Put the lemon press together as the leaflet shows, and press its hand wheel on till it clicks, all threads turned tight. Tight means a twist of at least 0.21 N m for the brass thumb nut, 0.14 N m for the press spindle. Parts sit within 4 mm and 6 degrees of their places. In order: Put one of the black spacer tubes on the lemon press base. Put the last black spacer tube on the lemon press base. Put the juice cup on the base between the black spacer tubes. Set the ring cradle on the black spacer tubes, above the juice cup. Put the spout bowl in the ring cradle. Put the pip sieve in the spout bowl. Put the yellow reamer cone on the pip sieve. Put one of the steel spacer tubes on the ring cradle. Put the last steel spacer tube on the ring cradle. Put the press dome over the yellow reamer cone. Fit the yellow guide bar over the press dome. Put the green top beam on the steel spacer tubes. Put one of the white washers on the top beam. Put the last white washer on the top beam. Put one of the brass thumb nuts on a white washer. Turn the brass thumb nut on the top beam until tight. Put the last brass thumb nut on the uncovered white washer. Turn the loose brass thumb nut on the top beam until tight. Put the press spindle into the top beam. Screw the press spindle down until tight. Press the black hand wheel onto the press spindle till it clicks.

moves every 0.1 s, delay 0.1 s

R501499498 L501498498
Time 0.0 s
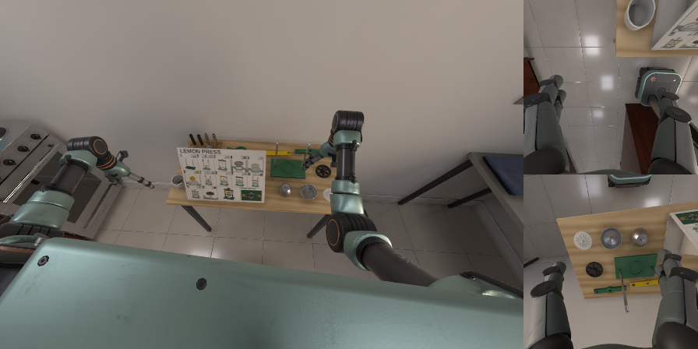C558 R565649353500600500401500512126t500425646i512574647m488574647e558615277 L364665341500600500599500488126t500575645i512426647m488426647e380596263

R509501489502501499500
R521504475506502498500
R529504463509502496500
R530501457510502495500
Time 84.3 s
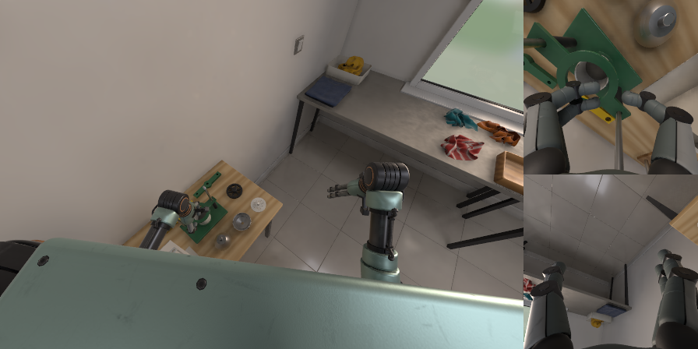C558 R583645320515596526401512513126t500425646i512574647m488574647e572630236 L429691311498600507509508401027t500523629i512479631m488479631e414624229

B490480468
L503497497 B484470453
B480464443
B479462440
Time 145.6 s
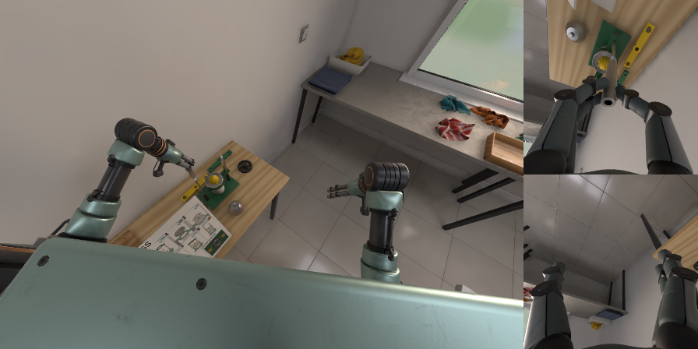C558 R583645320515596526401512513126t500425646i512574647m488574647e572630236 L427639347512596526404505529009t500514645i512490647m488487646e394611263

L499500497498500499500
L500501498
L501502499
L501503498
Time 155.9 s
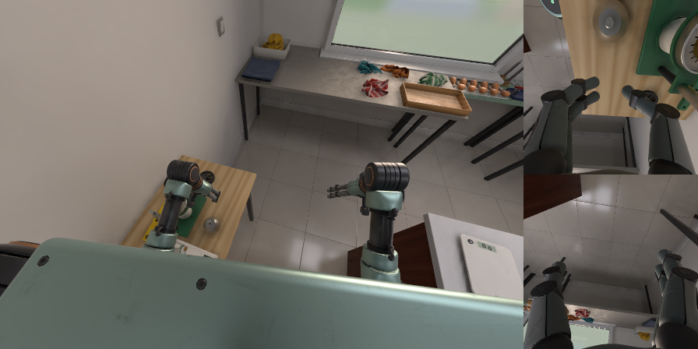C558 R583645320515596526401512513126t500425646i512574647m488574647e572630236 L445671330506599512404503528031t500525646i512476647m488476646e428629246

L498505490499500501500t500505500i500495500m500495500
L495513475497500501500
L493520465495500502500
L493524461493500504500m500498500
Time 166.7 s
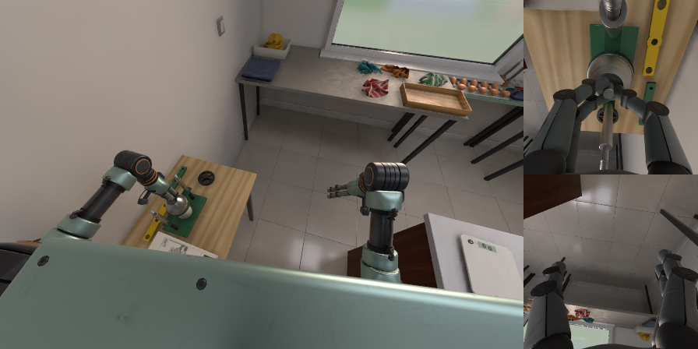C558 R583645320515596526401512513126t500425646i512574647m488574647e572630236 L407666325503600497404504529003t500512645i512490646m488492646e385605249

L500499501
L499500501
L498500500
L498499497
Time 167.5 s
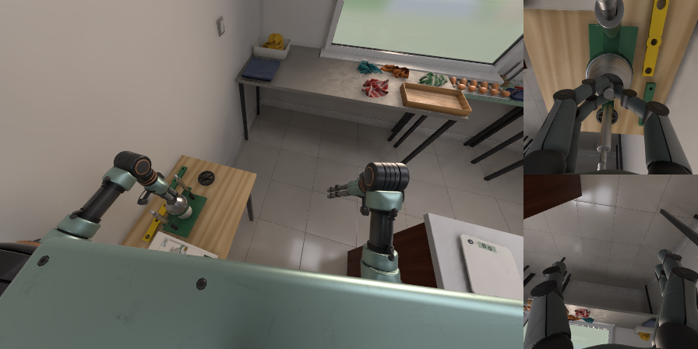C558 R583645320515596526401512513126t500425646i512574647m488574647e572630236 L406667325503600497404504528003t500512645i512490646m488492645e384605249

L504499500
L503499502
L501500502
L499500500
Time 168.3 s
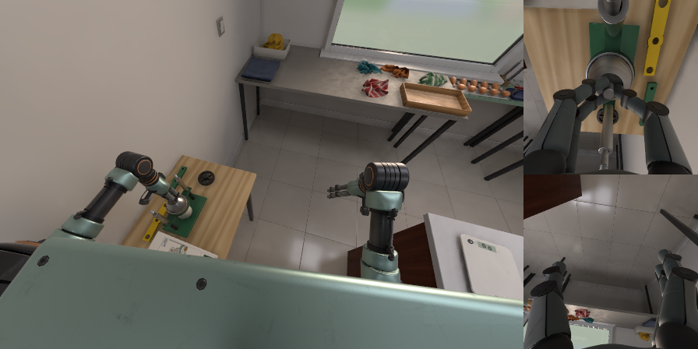C558 R583645320515596526401512513126t500425646i512574647m488574647e572630236 L407667325503600497404503529003t500512645i512490646m488492646e386606250

L500499499t500494498i500507497m500503499
Lt500501500i500499500m500499500
Lt500502500i500499500m500498500
Lt500503500i500498500m500497500
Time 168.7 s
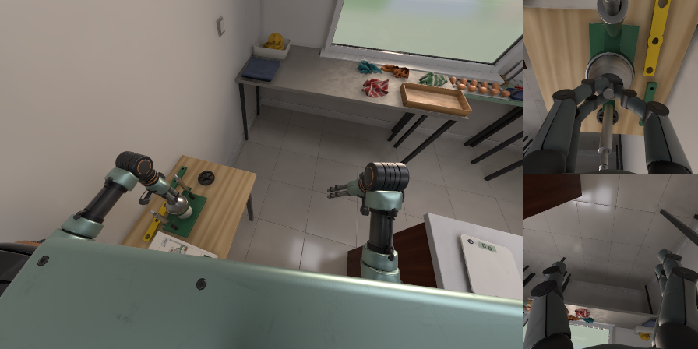C558 R583645320515596526401512513126t500425646i512574647m488574647e572630236 L407667325503600497404503529006t500512645i512488646m488491646e386606250

Lt500504500i500497500m500496500
Lt500510500i500491500m500489500
Lt500511500i500490500m500487500
Lt500511500i500493500m500490500
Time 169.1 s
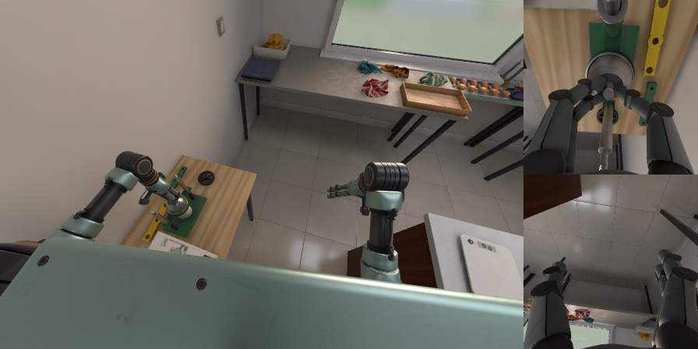C558 R583645320515596526401512513126t500425646i512574647m488574647e572630236 L407667325503600497404504529018t500518645i512483646m488484646e386606250

Lt500505500i500497500m500496500
Lt500500501m500500501
hold
L501498499t500498500
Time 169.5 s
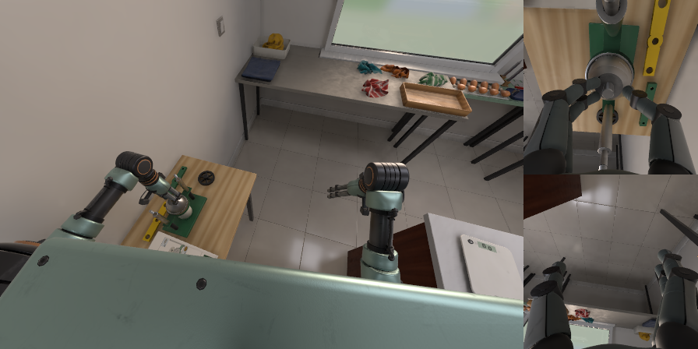C558 R583645320515596526401512513126t500425646i512574647m488574647e572630236 L407667325503600497404504529030t500525645i512478646m488478646e386606250

L501491499
L500480499t500499500
L500481498
hold
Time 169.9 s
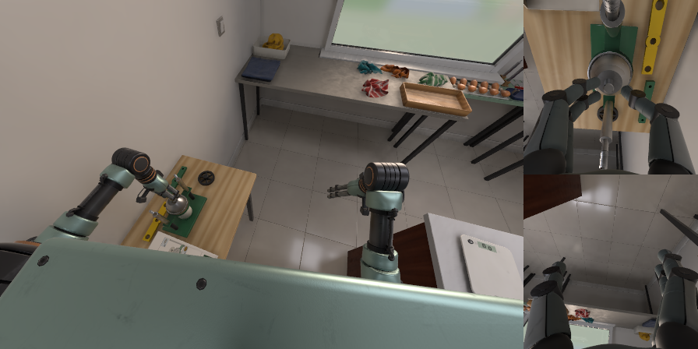C558 R583645320515596526401512513126t500425646i512574647m488574647e572630236 L406662325503600497404503529028t500523645i512478646m488478647e383603250

hold
hold
Lt500503501i500497501m500496501
Lt500517504i500484504m500483504
Lt500534504i500466504m500468503
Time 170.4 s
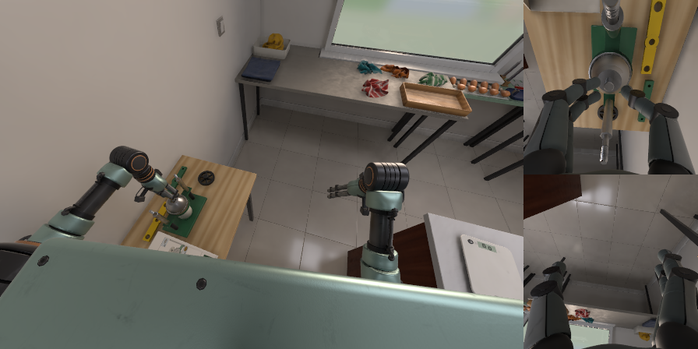C558 R583645320515596526401512513126t500425646i512574647m488574647e572630236 L407661325503600497404504529029t500524646i512477647m488478647e382602251

Lt500542500i500455499m500455499
Lt500536496
Lt500523495i500478496m500476496
hold
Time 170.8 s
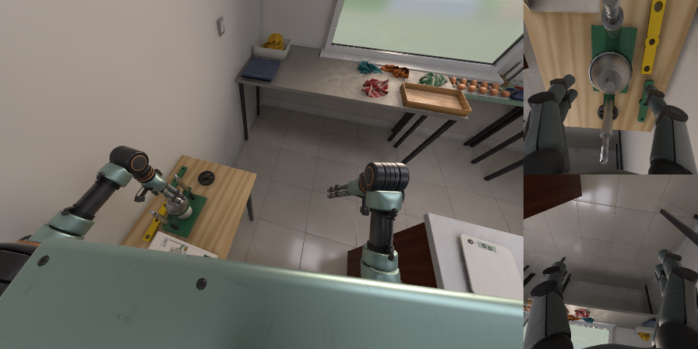C558 R583645320515596526401512513126t500425646i512574647m488574647e572630236 L407661325503600497404504529112t500565649i512436649m488436649e382602251

hold
L498498498t500499500m500500499
L484495495t500490500i500509500m500509500
L469492491t500488500i500512500m500512500
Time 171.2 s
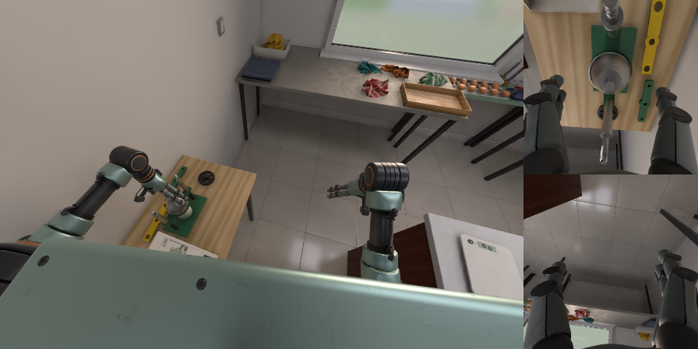C558 R583645320515596526401512513126t500425646i512574647m488574647e572630236 L406661325503600497404504529126t500575646i512426647m488426647e381601250

L462495490t500489499i500510499m500511499
L463502493501499499500t500492499i500509499m500510499
L465511496t500494500i500510500m500511500
L468521497501499500500t500494500i500511500m500512500
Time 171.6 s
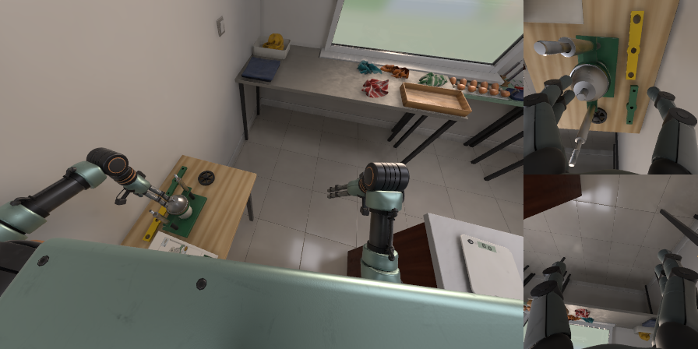C558 R583645320515595526401512513126t500425646i512574647m488574647e572630236 L391660322503600497404504528104t500561645i512439647m488440647e368578250

L473530497501498500500t500494500i500511500m500512500
L476537496t500493500i500511498m500512496
L483541494500499500500t500493500i500511494m500512491
L489543491500499500500t500492500i500512489m500513485
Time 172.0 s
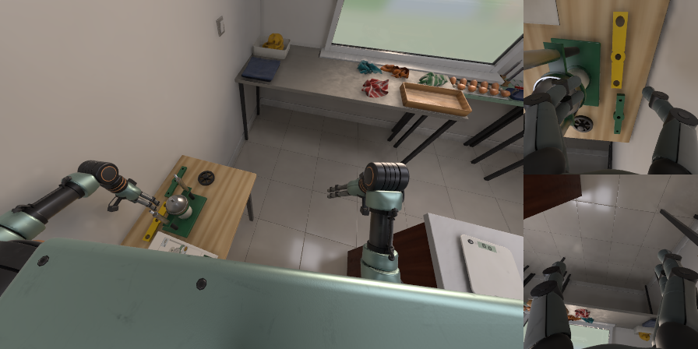C558 R583645320515596526401512513126t500425646i512574647m488574647e572630236 L378673321504600498404504526083t500554646i512452646m488455646e371586248

L494543490501499500500t500492498i500513486m500512488
L497543490501498500500t500491494i500511489m500504493
L499538491t500491491i500503494m500503497
L500527495t500489487i500502498m500502499
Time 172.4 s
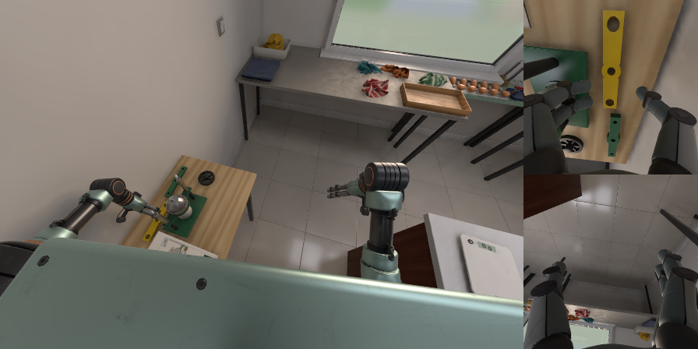C558 R583645320515596526401512513126t500425646i512574647m488574647e572630236 L374693317506600499403506524058t500544644i512469633m488469632e381601246

L501514497t500489489i500501500
L501504498t500493498i500504499m500502499
Lt500504504i500501500m500501500
Lt500502500
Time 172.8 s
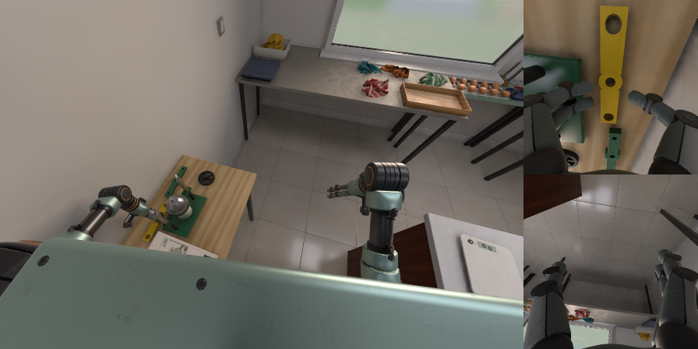C558 R583645320515596526401512513126t500425646i512574647m488574647e572630236 L374701316505600499403505524043t500531631i512471631m488471631e386606247

Lt500499496
Lt500496495
Lt500500499i500501500m500501500
Lt500497499i500504499m500505499
Lt500498499i500501500m500501500
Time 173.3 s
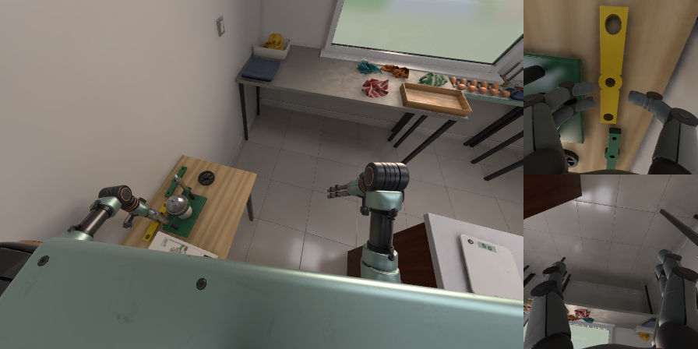C558 R583645320515596526401512513126t500425646i512574647m488574647e572630236 L374701316505600499403505524043t500532630i512472631m488472631e386606247

Lt500498499i500499500m500499500
hold
hold
hold
L502511498
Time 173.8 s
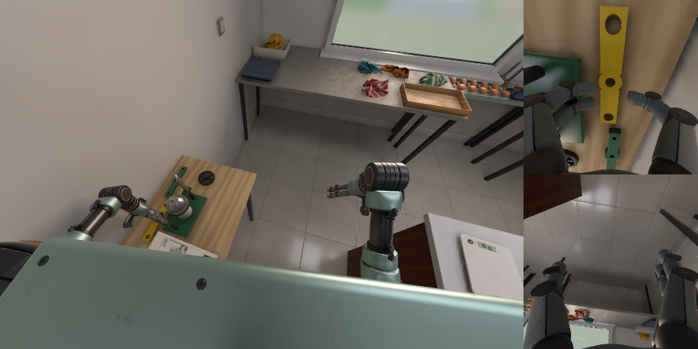C558 R583645320515596526401512513126t500425646i512574647m488574647e572630236 L374701316505600499403505524040t500530629i512472630m488472630e386606247

L503523498
L503523498
L502517499
L502509499
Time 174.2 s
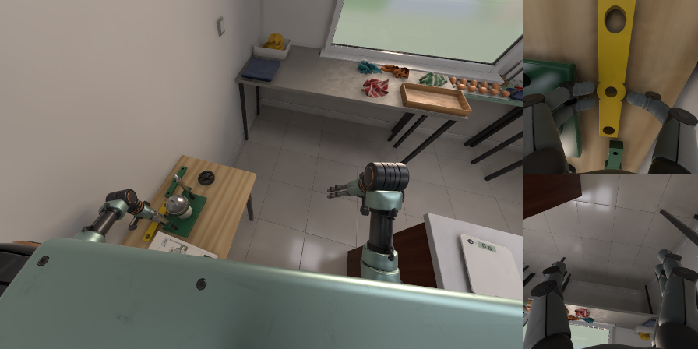C558 R583645320515596526401512513126t500425646i512574647m488574647e572630236 L375710315505600499403505523041t500530629i512472630m488472630e391611250

hold
hold
Lm500500501
L501503499t500496500i500504501m500503501
L501504498t500495500m500504501
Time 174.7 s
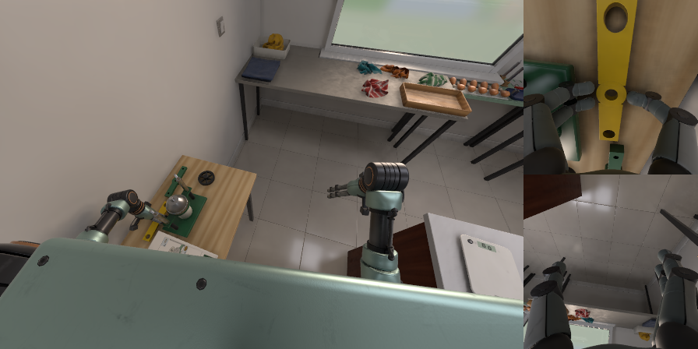C558 R583645320515596526401512513126t500425646i512574647m488574647e572630237 L375710316506600499403506524041t500530629i512472630m488472630e392612251

L501505498501499502500
L500506498t500497500i500505500m500505500
L500506499500499502500t500498500i500505500
Lt500498500m500505500
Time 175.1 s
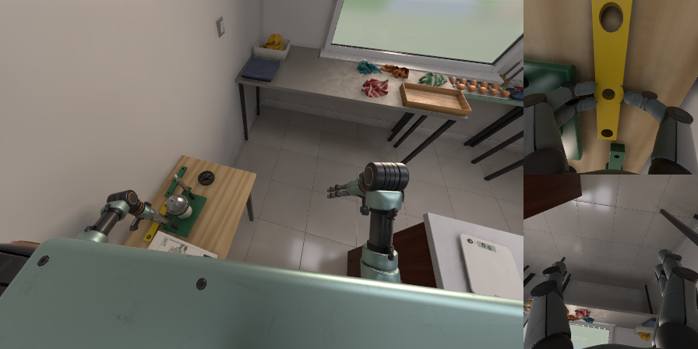C558 R583646321514595526401511513126t500425646i512574647m488574647e571630237 L375710316506600499403506524034t500525630i512474631m488474630e391612252

L499507499t500503500i500505500
Li500499500
Lm500505500
Lt500499500i500501500m500500501
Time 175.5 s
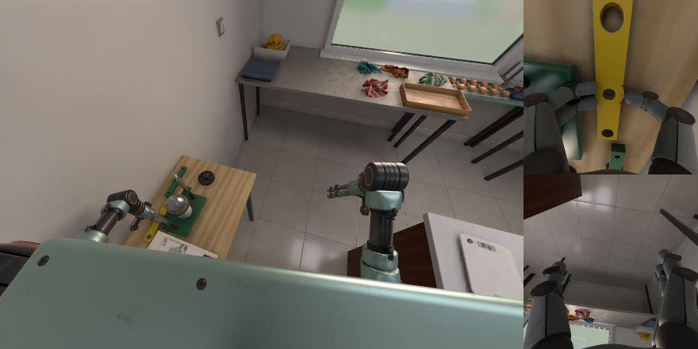C558 R583646321514596526401511513126t500425646i512574647m488574647e571630237 L375710316507600499403507523035t500527630i512475630m488475630e391612252

Lt500495498i500503499m500503499
hold
Lt500497499
L499506499i500503500
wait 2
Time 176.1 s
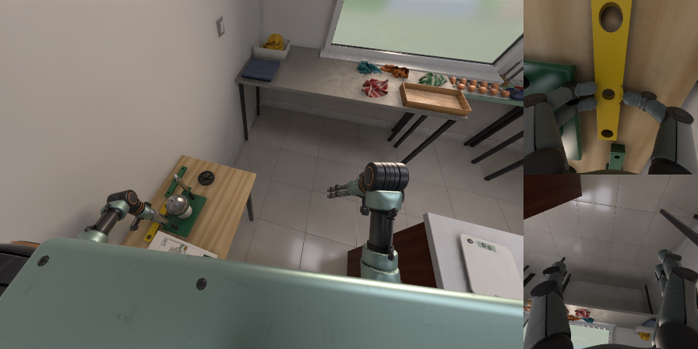C558 R583646321514596526401511513126t500425646i512574647m488574647e571630237 L375710316507600499403507523032t500524629i512475630m488475629e391612252

hold
hold
hold
Lm500503500
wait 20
L500485500
L502463501
L506449503500501502500t500498500i500503500m500502500
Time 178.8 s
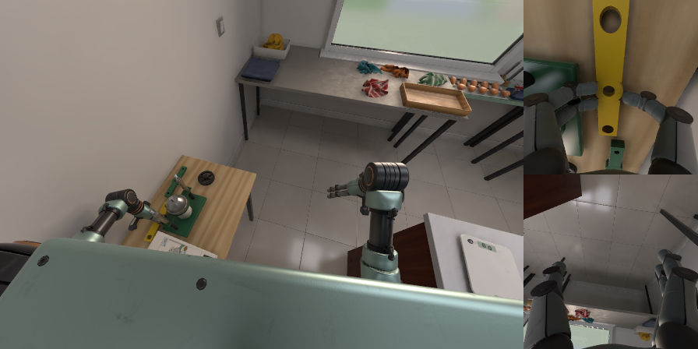C558 R583645320515596526401512513126t500425646i512574647m488574647e572630236 L375706316505600499403505523029t500523629i512477630m488477630e390610249

L512447503t500497500i500503500m500502500
L514457503500501500500t500497501i500504501m500504501
L509479501t500497501i500504501
L503495500t500497501i500504501m500504501
